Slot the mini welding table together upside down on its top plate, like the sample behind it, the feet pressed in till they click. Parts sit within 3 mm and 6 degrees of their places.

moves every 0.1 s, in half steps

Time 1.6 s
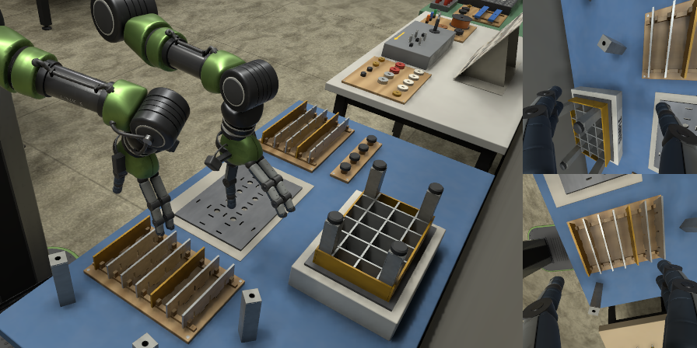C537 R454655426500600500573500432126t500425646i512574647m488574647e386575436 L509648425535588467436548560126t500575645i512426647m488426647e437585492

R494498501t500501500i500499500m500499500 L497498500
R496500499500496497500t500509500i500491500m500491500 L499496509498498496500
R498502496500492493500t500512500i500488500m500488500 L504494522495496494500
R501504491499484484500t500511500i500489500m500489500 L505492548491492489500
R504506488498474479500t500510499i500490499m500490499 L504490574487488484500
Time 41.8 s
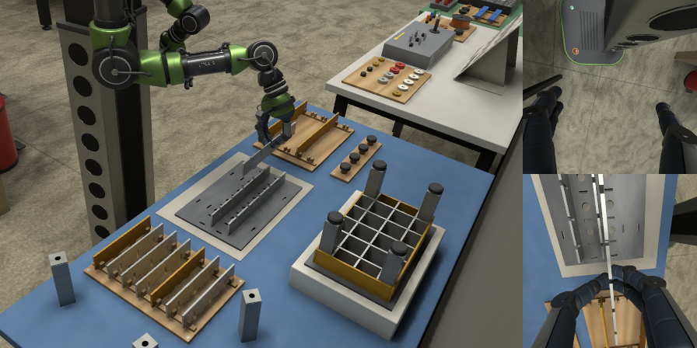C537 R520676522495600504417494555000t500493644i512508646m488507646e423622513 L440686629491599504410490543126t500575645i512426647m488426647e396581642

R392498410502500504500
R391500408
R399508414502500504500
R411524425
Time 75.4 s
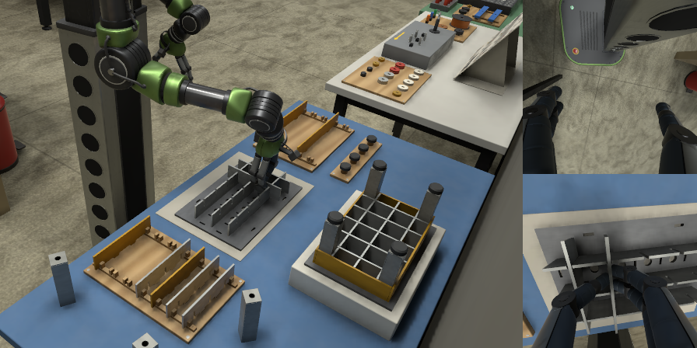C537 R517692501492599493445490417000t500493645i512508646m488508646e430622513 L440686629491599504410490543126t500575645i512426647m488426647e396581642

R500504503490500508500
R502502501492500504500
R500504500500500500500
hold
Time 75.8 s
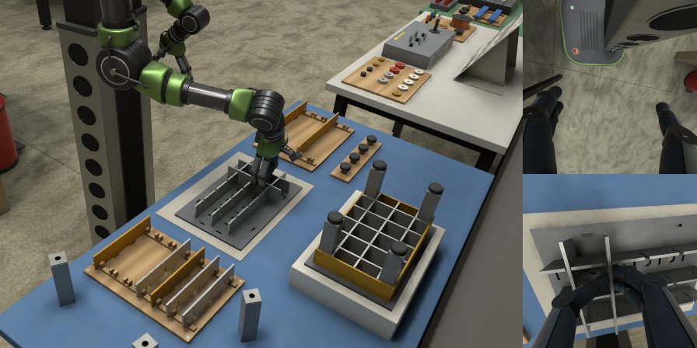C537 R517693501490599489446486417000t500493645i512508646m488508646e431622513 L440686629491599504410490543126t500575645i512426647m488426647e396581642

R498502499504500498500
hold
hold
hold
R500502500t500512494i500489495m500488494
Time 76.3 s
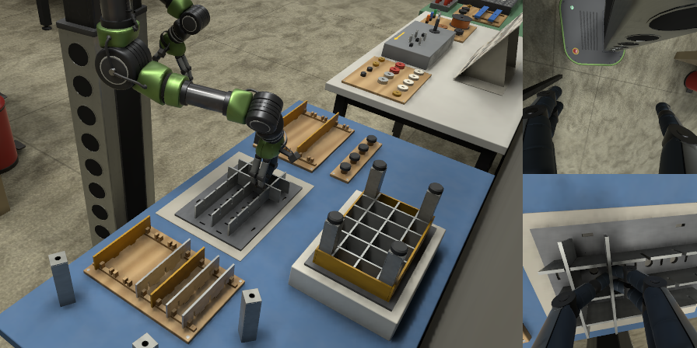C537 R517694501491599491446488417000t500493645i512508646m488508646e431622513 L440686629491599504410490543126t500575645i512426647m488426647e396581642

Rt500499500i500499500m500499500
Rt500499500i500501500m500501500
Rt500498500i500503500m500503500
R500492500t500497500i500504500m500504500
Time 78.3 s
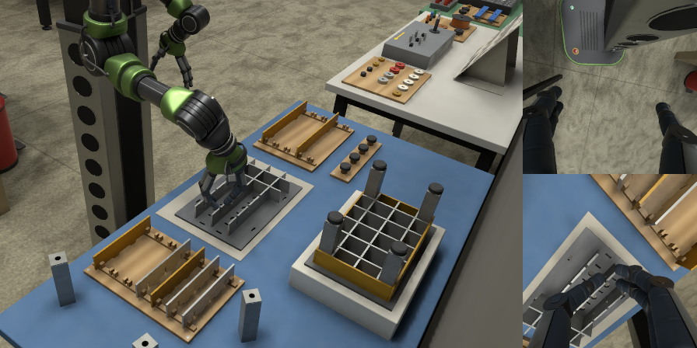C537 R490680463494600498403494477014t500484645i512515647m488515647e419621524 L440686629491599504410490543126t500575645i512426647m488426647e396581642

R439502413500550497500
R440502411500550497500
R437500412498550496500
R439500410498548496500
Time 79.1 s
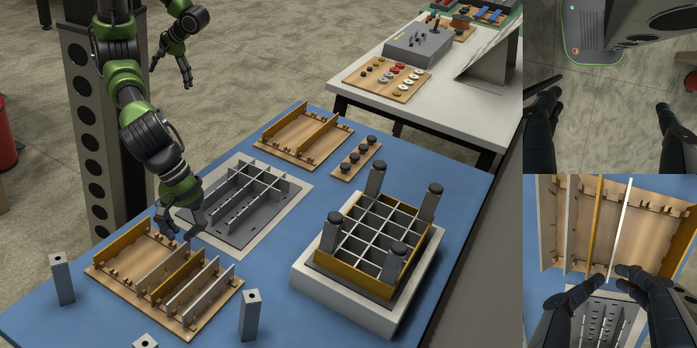C537 R470681434499600501405498532014t500484645i512515647m488515647e425622520 L440686629491599504410490543126t500575645i512426647m488426647e396581642

R441506417498548499500
R452526432500538497500
R464548450498528499500
R481560472498516499500
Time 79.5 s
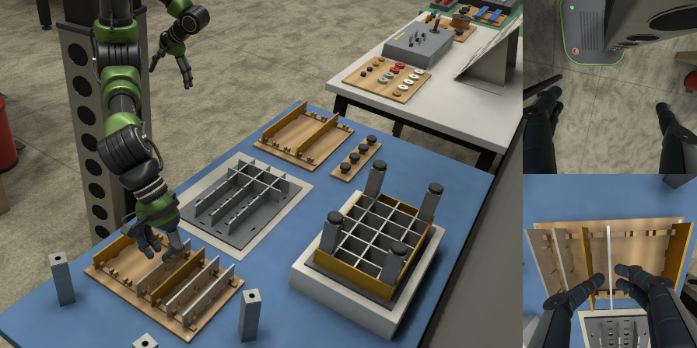C537 R462684422500600501415500553014t500484645i512515647m488515647e427622515 L440685628491599504410490543126t500575645i512426647m488426647e396581642

R492558487
R498538496
hold
hold
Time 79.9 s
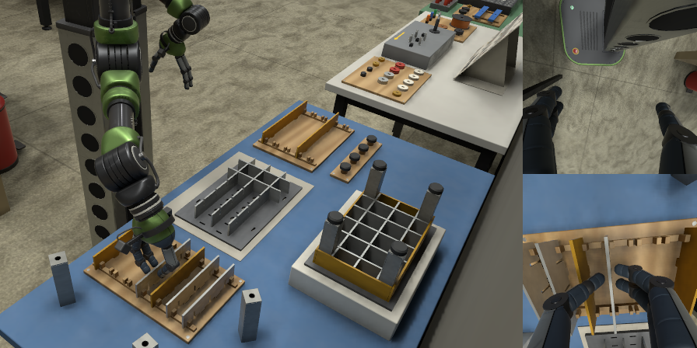C537 R461691421500600500417500556014t500484645i512515647m488515647e428622513 L440685628491599504410490543126t500575645i512426647m488426647e396581642

R500502503
hold
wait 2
R500498500t500503500i500496500m500496500
Rt500504500i500495500m500495500
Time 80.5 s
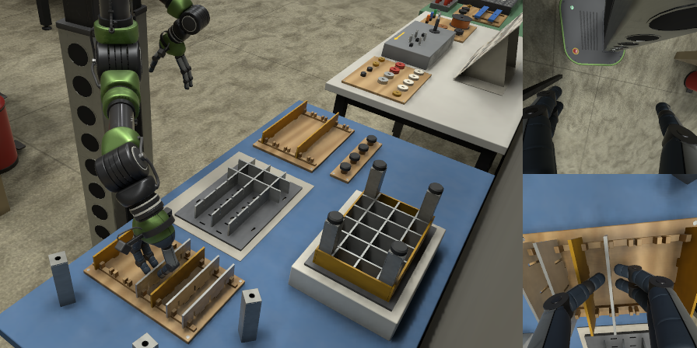C537 R461692421500600500417500556011t500485645i512514647m488514647e428622514 L440685628491599504410490543126t500575645i512426647m488426647e396581642

Ri500495500m500495500
Rt500504500i500495500m500495500
Rt500504500i500495500m500495500
Rt500504500i500495500m500495500
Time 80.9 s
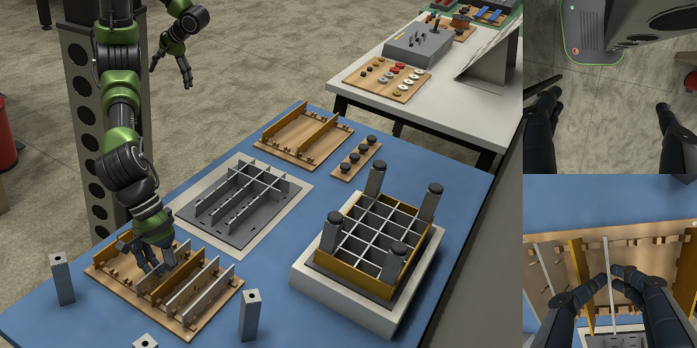C537 R461692421500600500417500556002t500489645i512508647m488508647e428622514 L440685628491599504410490543126t500575645i512426647m488426647e396581642

Rt500501500i500499500m500499500
Rt500510495i500492496m500492496
Rt500520489i500484492m500484492
R502494501t500526484i500479488m500479488
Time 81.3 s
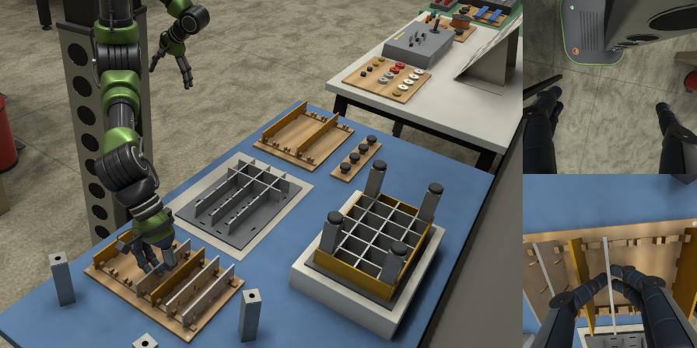C537 R461692421500600500417500556000t500492644i512507646m488507646e428622514 L440686628491599504410490543126t500575645i512426647m488426647e396581642

R502466501t500524485
R502436501t500524486i500479489m500479489
R503410502
R507404507500496500500
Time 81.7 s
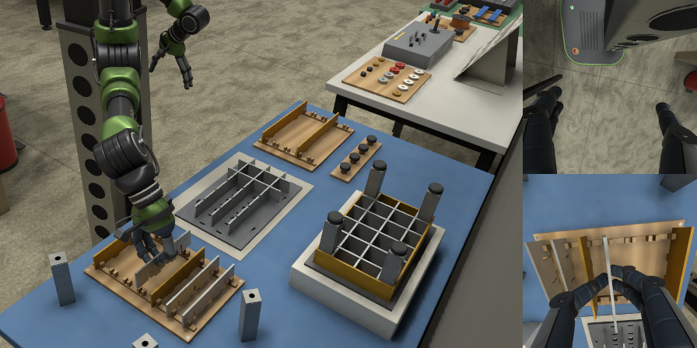C537 R461682421500600500417500556000t500492644i512507646m488507646e428622515 L440685628491599504410490543126t500575645i512426647m488426647e396581642

R520424527500482503500
R534452549500468503500
R547478565502458504500
R551492573502454504500
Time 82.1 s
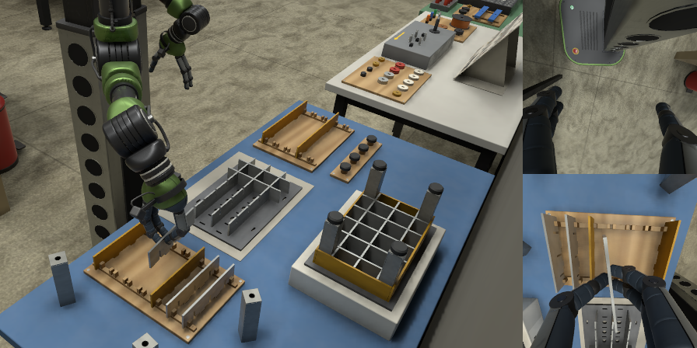C537 R466675428498600500409499541000t500492644i512507646m488507646e427622518 L440685628491599504410490543126t500575645i512426647m488426647e396581642

R553496574502452504500
R552500576502452504500
R553498574500452503500
R553498574500452503500
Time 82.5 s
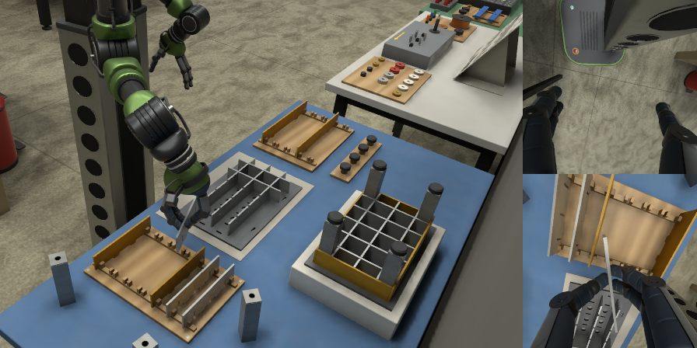C537 R475675440496600499401496516000t500492644i512507646m488507646e425622521 L440685629491599504410490543126t500575645i512426647m488426647e396581642

R553498574500450503500
R553498574503450502500
R553500574503452502500
R553498574503452502500
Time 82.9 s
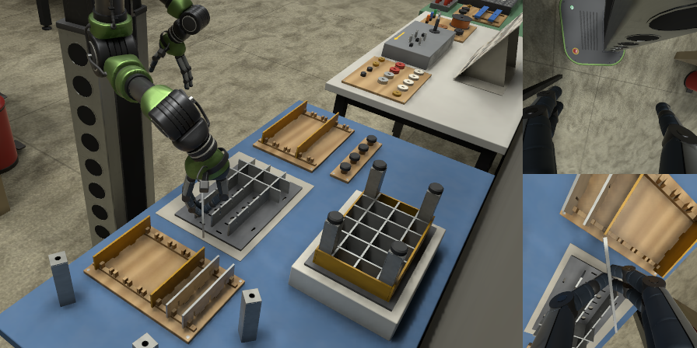C537 R483675452494600498401494488000t500492644i512507646m488507646e422622523 L440685629491599504410490543126t500575645i512426647m488426647e396581642

R552498576502452504500
R552498576502452504500
R552498576502452504500
R553498574502452504500t500523487m500478488
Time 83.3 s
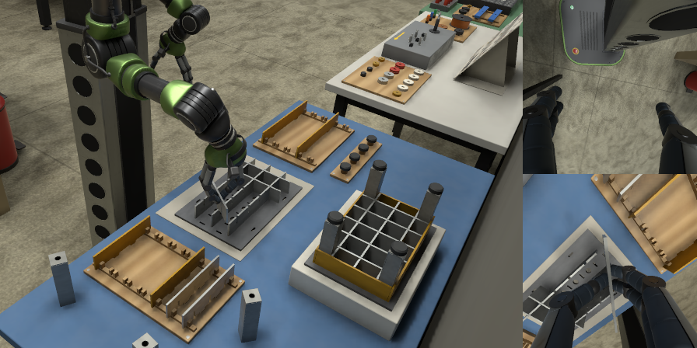C537 R491674464492600497408492462000t500492644i512507646m488507646e420622522 L440686629491599504410490543126t500575645i512426647m488426647e396581642

R553498574500452503500
R553500574502452501500
R553500574503452502500
R553498574503452502500
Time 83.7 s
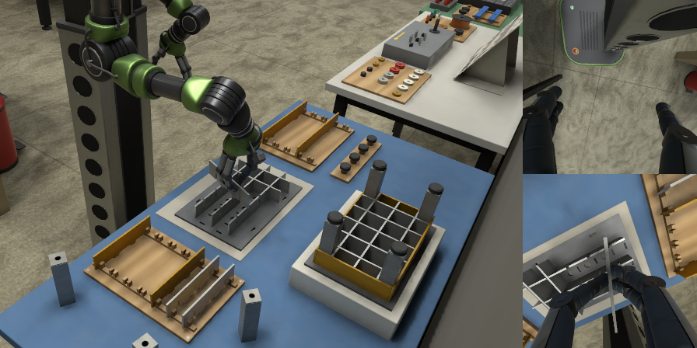C537 R500675476492600495421490439000t500492644i512507646m488507646e421622519 L440686629491599504410490543126t500575645i512426647m488426647e396581642

R553498574502452504500
R551500573502452504500
R547514565502458504500
R537528555502464504500
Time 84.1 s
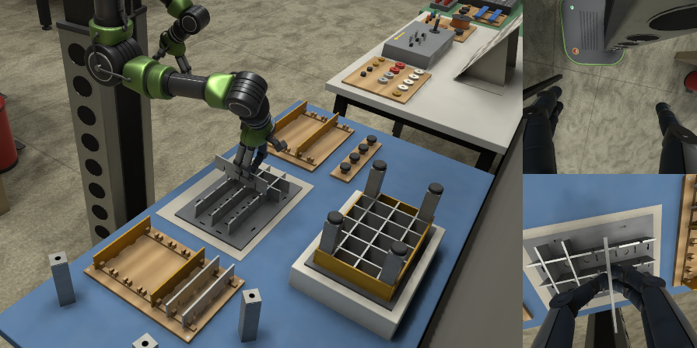C537 R508676487491599493440489421000t500492644i512507646m488507646e425622515 L440686629491599504410490543126t500575645i512426647m488426647e396581642

R525540537502478501500
R513544519
R505534506501496498500
R500518500
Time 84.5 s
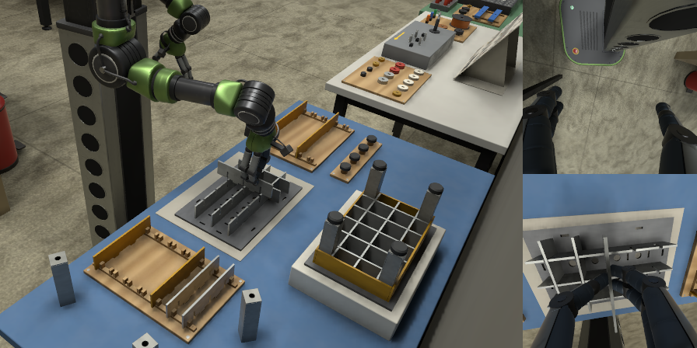C537 R510682490491599493446489417000t500492644i512507646m488507646e427622514 L440686629491599504410490543126t500575645i512426647m488426647e396581642

hold
hold
hold
R500504500502502501500
R500512500
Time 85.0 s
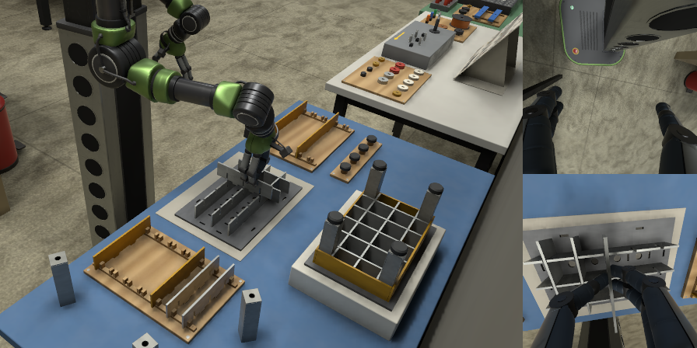C537 R510683490491599493446489417000t500492644i512507646m488507646e427622514 L440686629491599504410490543126t500575645i512426647m488426647e396581642

R500520500
R500524500
R500524500
R500524500
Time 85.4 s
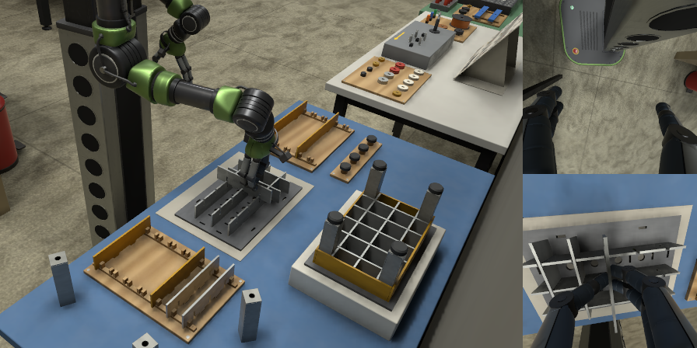C537 R510686490491599494445490417000t500492644i512507646m488507646e427622514 L440686629491599504410490543126t500575645i512426647m488426647e396581642

R500522500
R500520500
hold
hold
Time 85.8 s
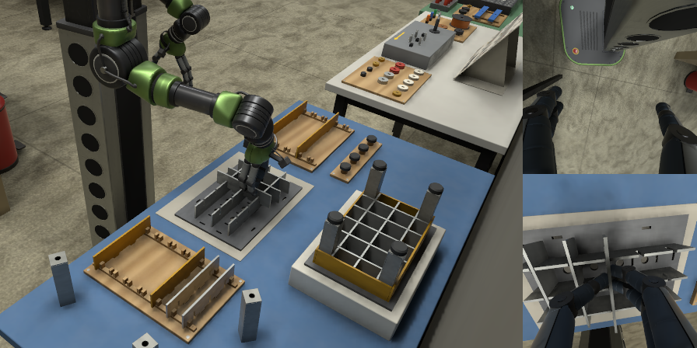C537 R510690490491599494445490417000t500492644i512507646m488507646e428622514 L440686629491599504410490543126t500575645i512426647m488426647e396581642

hold
hold
R500506500503500500500
R500512500504500498500
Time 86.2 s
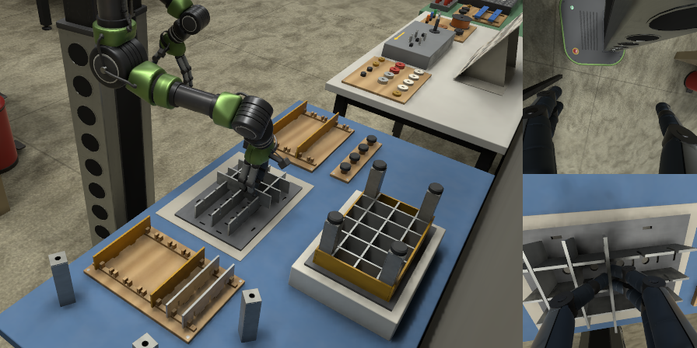C537 R510691490491599494445490417000t500492644i512507646m488507646e428622514 L440686629491599504410490543126t500575645i512426647m488426647e396581642

R500516500505500496500
R500514500
R500508500496500502500
R500504500490500508500t500522488i500479489m500477487
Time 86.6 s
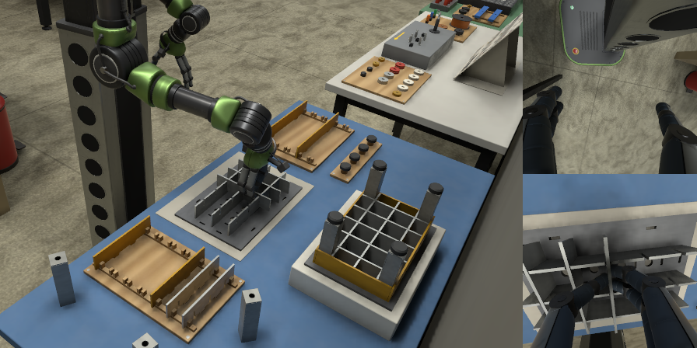C537 R510693490492600495445491417000t500492644i512507646m488507646e428622514 L440685629491599504410490543126t500575645i512426647m488426647e396581642

R500504500494500505500
R500506500500500500500
hold
hold
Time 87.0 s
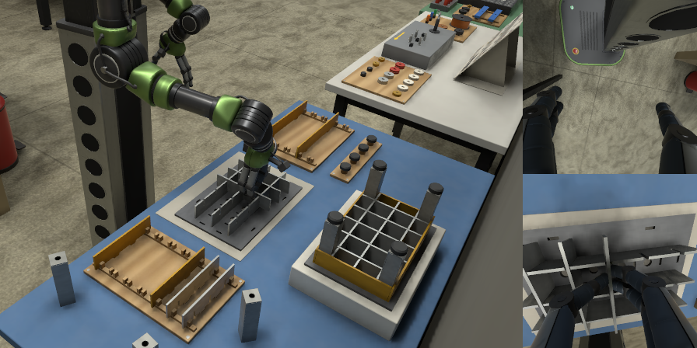C537 R510693490491599493445490417000t500492644i512507646m488507646e428622514 L440686629491599504410490543126t500575645i512426647m488426647e396581642

hold
hold
R502498501495500504500
R502494501488500506500
R502496501488500506500
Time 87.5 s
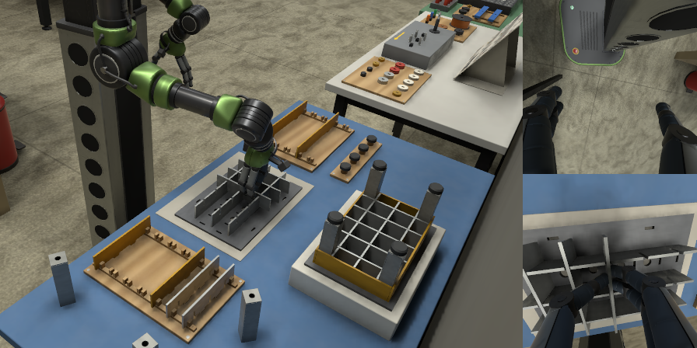C537 R510693490490599491445487417000t500492644i512507646m488507646e428622514 L440686629491599504410490543126t500575645i512426647m488426647e396581642

R502498501
R500500500504500498500
R498500499513500492500
R498500499518500488500
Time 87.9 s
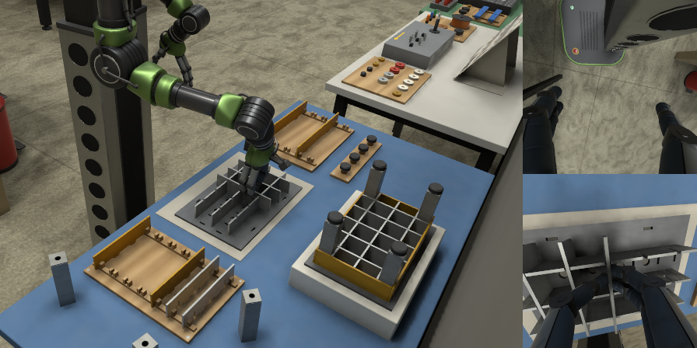C537 R510693490490599491445487417000t500492644i512507646m488507646e428622514 L440685629491599504410490543126t500575645i512426647m488426647e396581642

R498502499518500488500
R500504500508502496500
R502506501496502502500
R502506501491500506500
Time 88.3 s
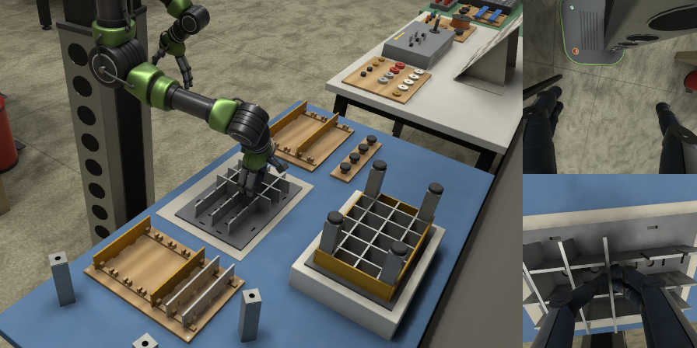C537 R510693490494600496444493417000t500492644i512507646m488507646e427622514 L440685628491599504410490543126t500575645i512426647m488426647e396581642

hold
hold
hold
hold
R500500500t500512495i500489495m500488494
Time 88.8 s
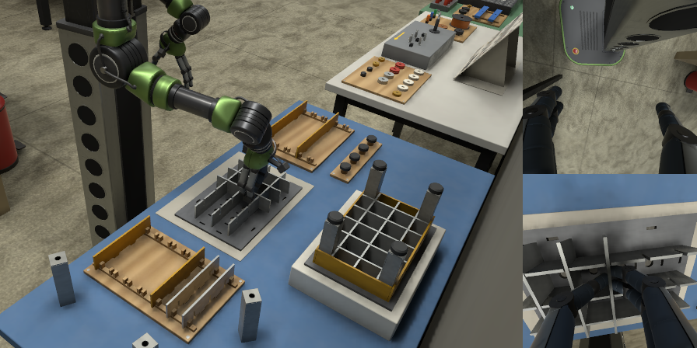C537 R510694490492599493445490417000t500492644i512507646m488507646e428622514 L440686629491599504410490543126t500575645i512426647m488426647e396581642

R500502500t500501500i500499500m500499500
Rt500499500i500501500m500501500
R500500500t500498500i500503500m500503500
R500492500t500497499i500503499m500503499
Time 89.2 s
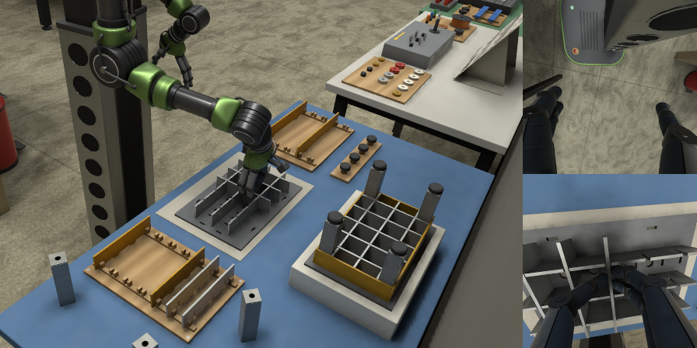C537 R510694490492599493445490417002t500490645i512509647m488509647e428622514 L440686629491599504410490543126t500575645i512426647m488426647e396581642

R500478500t500494500i500506500m500506500
R500450497500502500500t500494501
R497428493500504500500t500497501m500504500
R489428470501516498500t500499501i500502500
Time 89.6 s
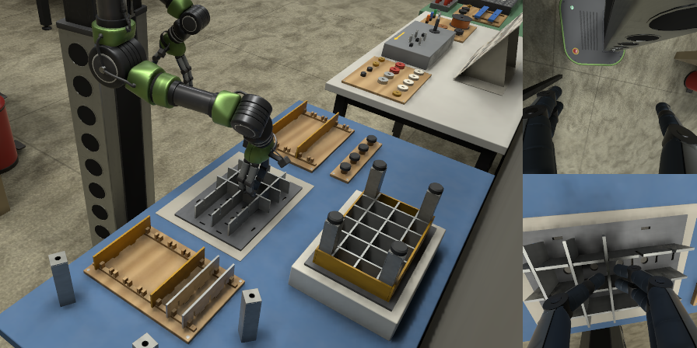C537 R510688490492599493444490418013t500484645i512514647m488514647e427622514 L440686629491599504410490543126t500575645i512426647m488426647e396581642

R476444447500530497500
R469468426500542497500
R464486416500548497500
R465496411500550497500
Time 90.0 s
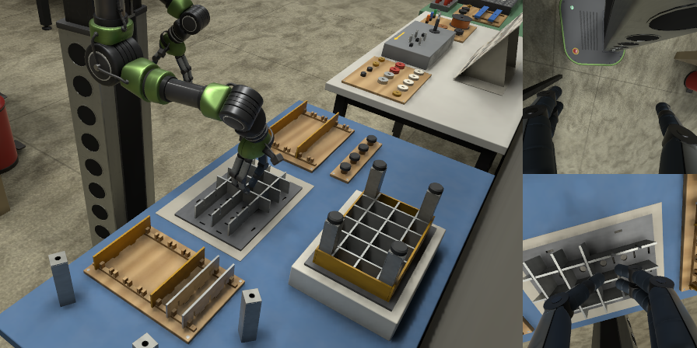C537 R506680480493600495429491430014t500484646i512515646m488515646e425622516 L440686629491599504410490543126t500575645i512426647m488426647e396581642

R465500411500550497500t500499500
R465500411500550497500
R463500413498548499500
R465500411497548498500
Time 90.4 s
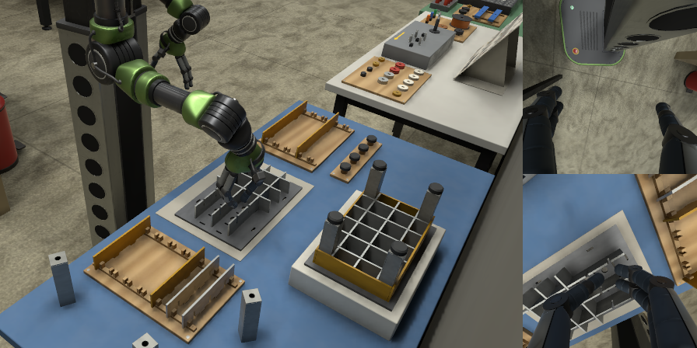C537 R500681466493600498413493452015t500483646i512515646m488515646e425622516 L440686629491599504410490543126t500575645i512426647m488426647e396581642

R465500411497550498500
R465498411498550496500
R462498412498550496500
R462500412500550497500
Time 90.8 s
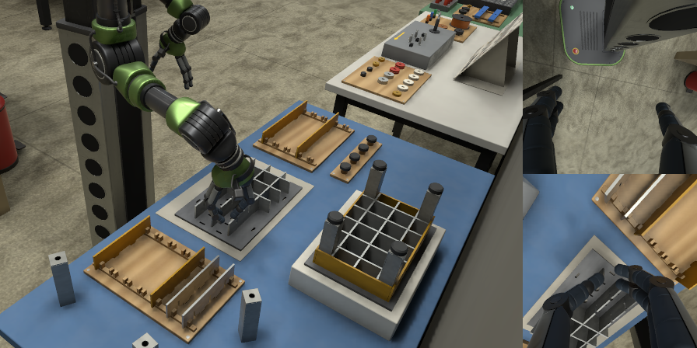C537 R495680452495600499403495478015t500483646i512515646m488515646e426622515 L440686629491599504410490543126t500575645i512426647m488426647e396581642

R462500412498550499500
R465500411498548499500
R465498411497548498500
R463500413498548496500
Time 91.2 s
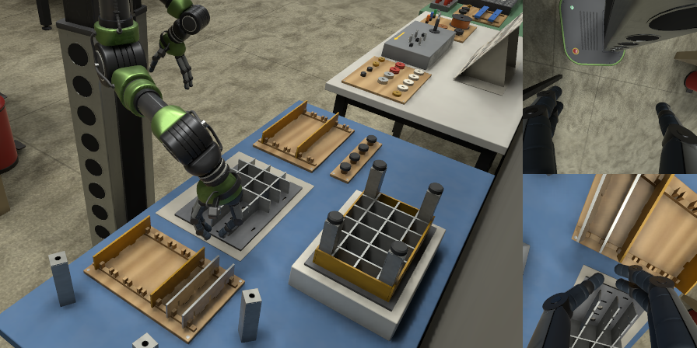C537 R489680437496600500400496505015t500483646i512515646m488515646e429622512 L440685629491599504410490543126t500575645i512426647m488426647e396581642

R463500413498550496500
R463500413498550496500
R463500413500550497500
R463500413498548499500
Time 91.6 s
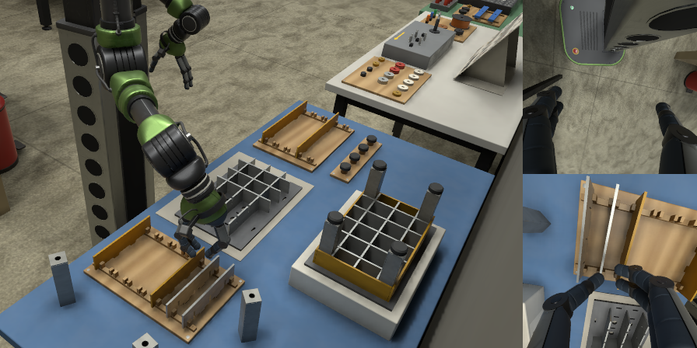C537 R483681423498600501405498532015t500483646i512515646m488515646e431622507 L440685628491599504410490543126t500575645i512426647m488426647e396581642

R466506417498548499500
R472526432498538499500
R481546450498528499500
R488558472498516499500
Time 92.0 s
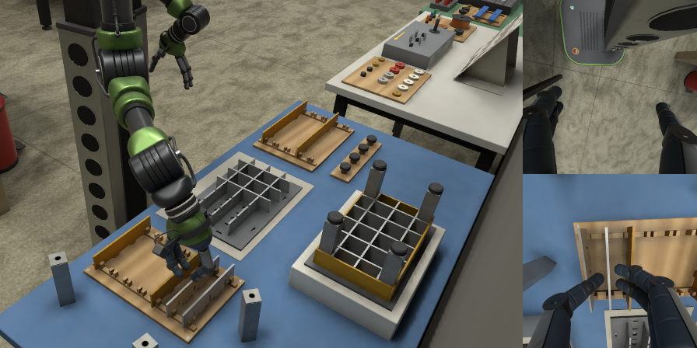C537 R478684411500600501415499553015t500483646i512515646m488515646e433621500 L440685628491599504410490543126t500575645i512426647m488426647e396581642

R494556488
R497540498
hold
hold
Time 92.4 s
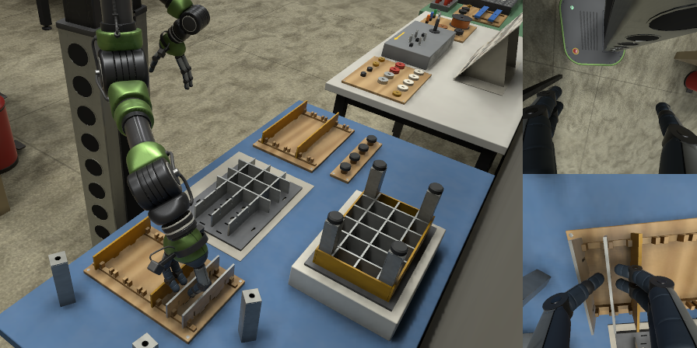C537 R477691409500600501417499556015t500483646i512515646m488515646e433621499 L440685628491599504410490543126t500575645i512426647m488426647e396581642

R502500501
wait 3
Rt500504500i500496500m500496500
Rt500505500i500495500
Rt500505500m500495500
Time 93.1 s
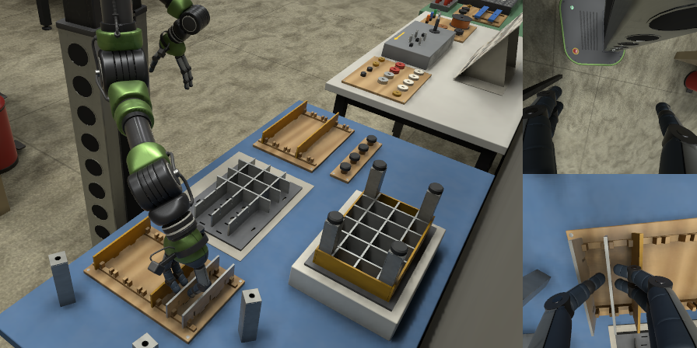C537 R477692409500600500417500556010t500486646i512513647m488513646e433621499 L440685628491599504410490543126t500575645i512426647m488426647e396581642

Rt500505500i500495500m500495500
Rt500505500i500495500m500495500
Rt500505500i500495500m500495500
Rt500501500i500499500m500499500
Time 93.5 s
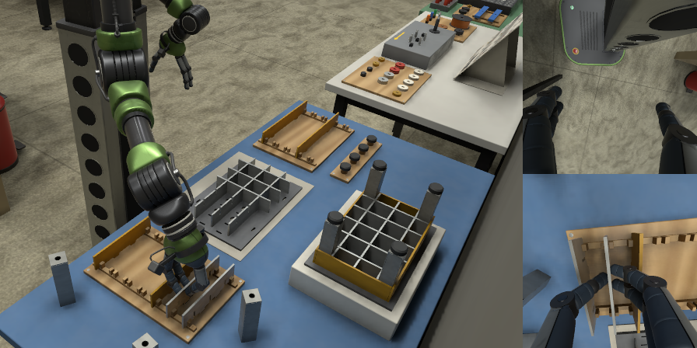C537 R477692409500600500417500556001t500490646i512509647m488509647e433621499 L440685628491599504410490543126t500575645i512426647m488426647e396581642

Rt500510494i500492496m500492496
Rt500520488i500484492m500485492
Rt500527483i500479488m500479488
hold
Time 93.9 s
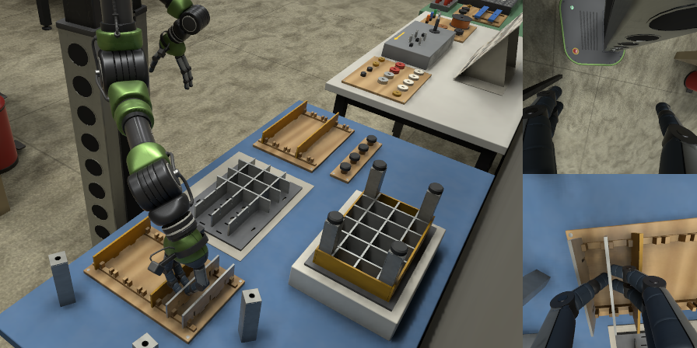C537 R477692410500600500417500556000t500492644i512507646m488507646e433621499 L440685628491599504410490543126t500575645i512426647m488426647e396581642

Rt500525485
Rt500524485
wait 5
R502490501
R502466501
R502436501
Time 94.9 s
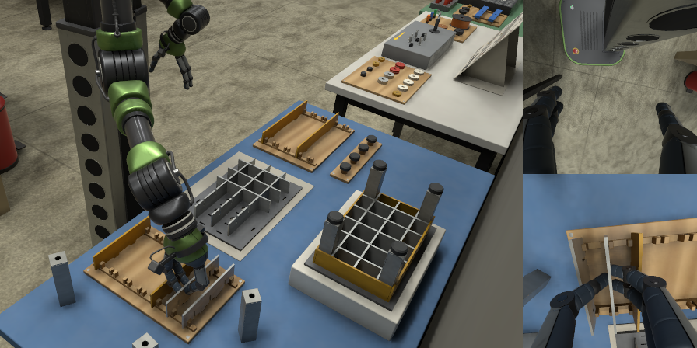C537 R477691410500600500417500556000t500493644i512507646m488507646e433621499 L440685628491599504410490543126t500575645i512426647m488426647e396581642

R502412504500498500500
R502402511500494500500
R510424531500482503500
R519452550500470503500
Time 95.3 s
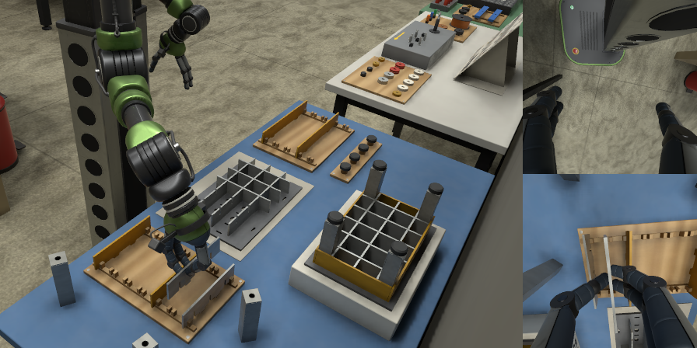C537 R478677411500600500415500553000t500493644i512507646m488507646e433621501 L440685628491599504410490543126t500575645i512426647m488426647e396581642

R524478566500458503500
R527492573500454503500
R527496576502452504500
R527498576502452504500
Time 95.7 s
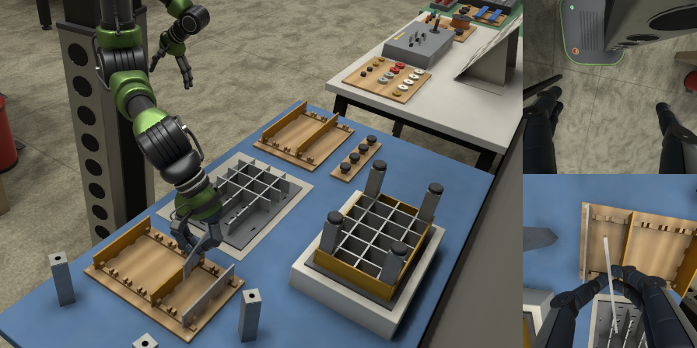C537 R482674422498600499405498532000t500493644i512507646m488507646e431622506 L440685628491599504410490543126t500575645i512426647m488426647e396581642

R527498576502452504500
R527498576502452504500
R529498577502452504500
R530498575502452504500t500523486
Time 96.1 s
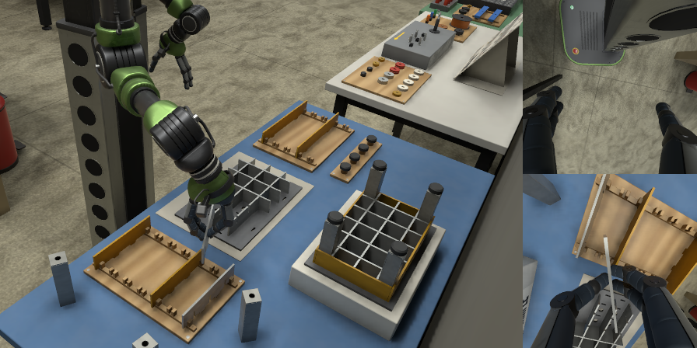C537 R486674434495600499400495505000t500493644i512507646m488507646e430622510 L440685628491599504410490543126t500575645i512426647m488426647e396581642

R527498576502452504500
R527500576502452504500
R527498576500452503500
R527498576503450502500
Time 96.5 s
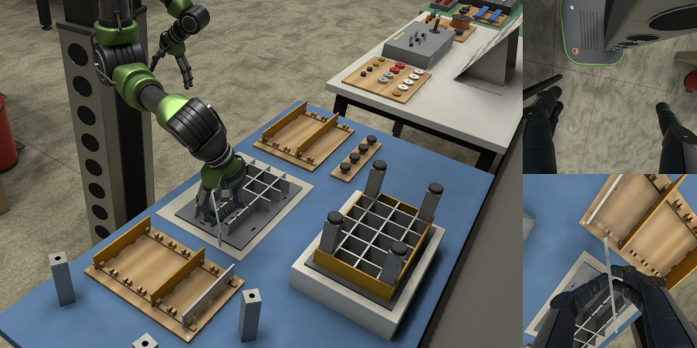C537 R491674446493600497403493479000t500493644i512507646m488507646e428622514 L440685628491599504410490543126t500575645i512426647m488426647e396581642

R527498576503450502500
R529498574502452504500
R529498574502452504500
R527498576502452504500
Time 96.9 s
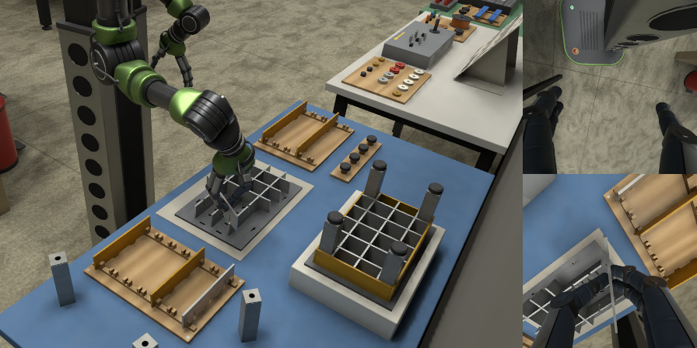C537 R495674458492600496412491453000t500493644i512507646m488507646e426622515 L440685629491599504410490543126t500575645i512426647m488426647e396581642

R527500576502452504500
R527500576502452504500
R527500576500452503500
R526500574502452504500t500523487i500479489m500479488
